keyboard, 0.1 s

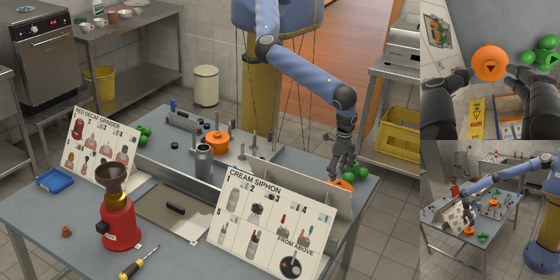R 521 1043 1382, 6 100 2, 71 -6 70, 64, tips 0 -44 177, 15 42 178, -15 43 178. Base. Camera 1192, 0 54 84, 100 1 0

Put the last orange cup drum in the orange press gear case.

> d1 f6 s1 j1
